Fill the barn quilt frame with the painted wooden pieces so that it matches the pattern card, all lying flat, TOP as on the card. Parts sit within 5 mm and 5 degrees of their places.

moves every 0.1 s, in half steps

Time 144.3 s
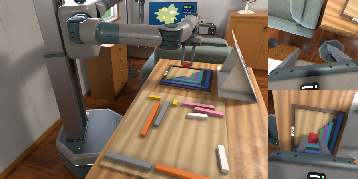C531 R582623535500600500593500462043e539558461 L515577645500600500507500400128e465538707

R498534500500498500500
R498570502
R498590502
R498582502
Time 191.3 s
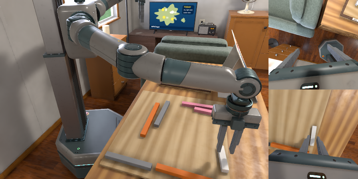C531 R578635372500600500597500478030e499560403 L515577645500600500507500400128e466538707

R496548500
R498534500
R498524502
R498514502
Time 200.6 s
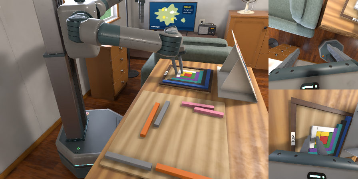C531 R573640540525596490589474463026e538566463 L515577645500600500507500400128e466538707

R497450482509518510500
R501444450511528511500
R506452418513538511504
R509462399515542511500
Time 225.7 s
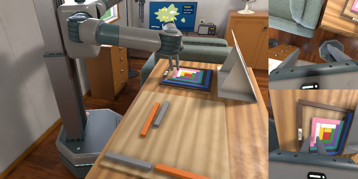C531 R565633537519598493588480457034e537563457 L515577645500600500507500400128e466538707

R440468377511528511500
R437480373509528514500
R437488373509528516500
R439494373507528516500
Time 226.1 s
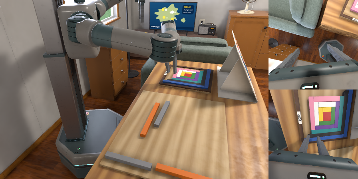C531 R555628515512599496581489442033e527562435 L515577645500600500507500400128e466538707

R439498371507528516500
R437500371507528514500
R437500371505528514500e400496391
R439500371503528510500e395488397
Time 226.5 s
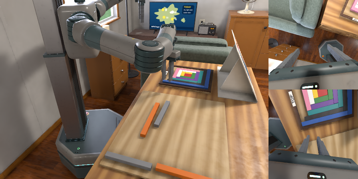C531 R546628496504600499572497430033e511562414 L515577645500600500507500400128e466538707

R441498373502528506500
R441500373500528502500
R441498373500528502500
R443498371498528502500
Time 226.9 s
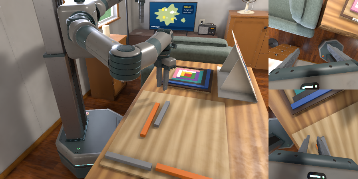C531 R535628471501600501557500418033e491560397 L515577645500600500507500400128e466538708

R443498371498528502500
R443500371498528500500
R443498373500528500500
R443498373500528500500
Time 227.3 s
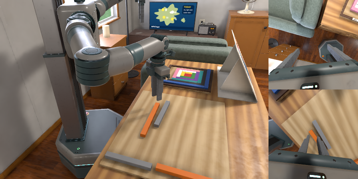C531 R527629451500600500544500410033e466557386 L515577645500600500507500400128e466538707

R441498373500528500500
R441498373498528500500
R441498373498528500500
R443498373498528500500e388480494
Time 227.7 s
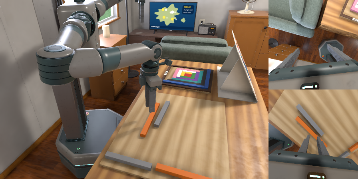C531 R516628426501600501527500404033e443552382 L515577645500600500507500400128e466538707

R443498371498528500500e394486499
R443498373498528500500
R441498373500528500500
R441500373500528500500
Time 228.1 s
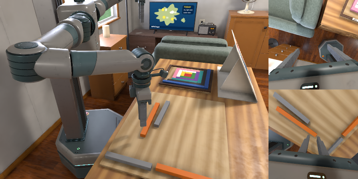C531 R506629404500600500510500400033e424549382 L515577645500600500507500400128e466538707

R441500373498528500500
R446502377498528500500e440492511
R448504385498528500500e450496511
R453504398498528500500e464502508 Le500498500
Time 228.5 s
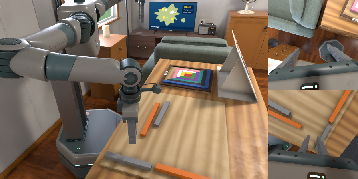C531 R498629384500600501495501400033e413547384 L515577645500600500507500400128e466538707

R460504414498528500500
R471504437498522500500
R480504457498516500500
R489502479
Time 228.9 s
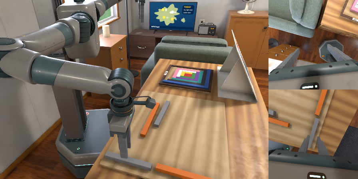C531 R492630369500600500479501402033e409547385 L515577645500600500507500400128e466538707

hold
R496498498
hold
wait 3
R500498504
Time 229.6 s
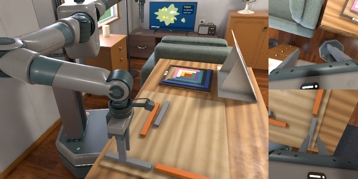C531 R491631368500600500477500403033e409547385 L515577645500600500507500400128e466538707

hold
hold
hold
R498496502
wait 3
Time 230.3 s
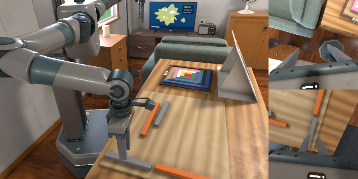C531 R491630368500600500477500403033e409547385 L515577645500600500507500400128e466538707

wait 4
R505508510500514500500
R509518518500526500500
R511530519500524500500
R507534514
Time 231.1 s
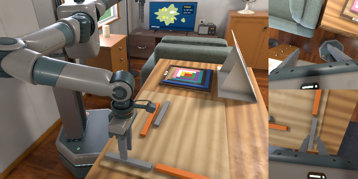C531 R493633370500600500467500406033e411547385 L515577645500600500507500400128e466538707

R502538506500504500500
R500540502
R498536500e508508498
R498528502e508512498
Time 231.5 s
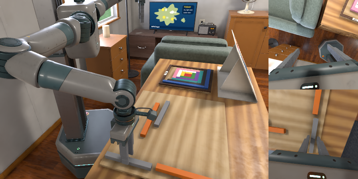C531 R493640371500600500465500406033e413548384 L515577645500600500507500400128e466538707

R498514502e502506500
hold
R498500502
R498498502500500500485
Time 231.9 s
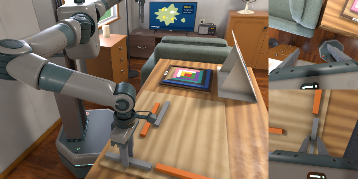C531 R493643371500600500465500406033e413548384 L515577645500600500507500400128e466538707

R498498500
hold
hold
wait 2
R500462502
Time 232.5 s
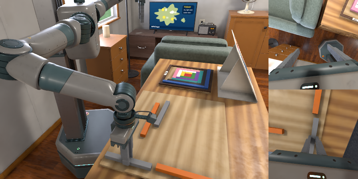C531 R493643371500600500465500406021e413548384 L515577645500600500507500400128e466538707

R502426506
R511402525
R525404549e500496500
R540424578e522504495
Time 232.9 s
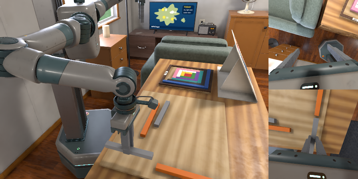C531 R495629374500600500465500406021e412547385 L515577645500600500507500400128e466538707

R553444599e542512490
R562464613
R566476621502502500500
R567488625
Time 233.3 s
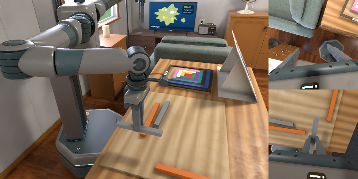C531 R504622390500600500465500406021e421548383 L515577645500600500507500400128e466538707

R565494627
R567498627
R567498627
R567498627
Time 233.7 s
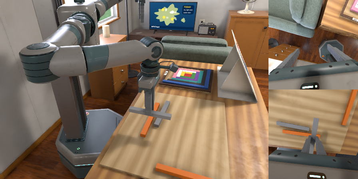C531 R517621415500600500465500407021e438551382 L515577645500600500507500400128e466538707

R567498627
R567498627
R567498627
R567498627
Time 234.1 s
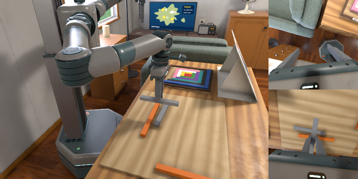C531 R529621437500600500465500406021e461556385 L515577645500600500507500400128e466538707

R567498627e641520547
R567498627
R567498625500502498500
R567498627
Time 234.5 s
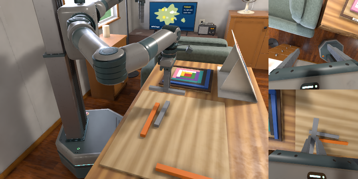C531 R540621459500600500464500407021e485559394 L515577645500600500507500400128e466539707

R567498627
R567498627
R567498625
R567498625
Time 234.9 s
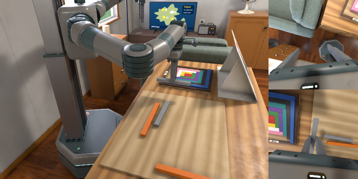C531 R552621481500600500464500407021e507562409 L515577645500600500507500400128e466539707

R567498625
R567498625e594500611
R567498625
R567498625
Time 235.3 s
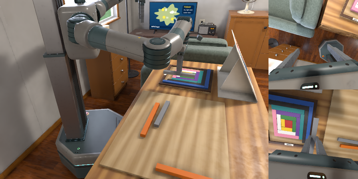C531 R564621503500600500464500407021e523563428 L515577645500600500507500400128e466538707

R567498625500502498500
R567498625
R567498625
R566500623
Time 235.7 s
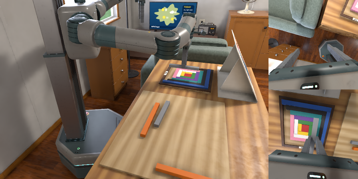C531 R576621525499600499463499407021e535562451 L515577645500600500507500400128e466538707

R566500623502500498500
R564502619
R562504613
R555506597
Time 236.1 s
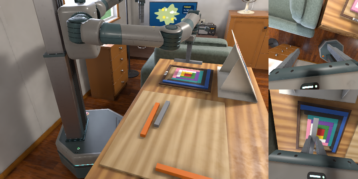C531 R587621546499600500463499407021e541562475 L515577645500600500507500400128e466538707

R546506582
R533506558
R522504537
R513500517
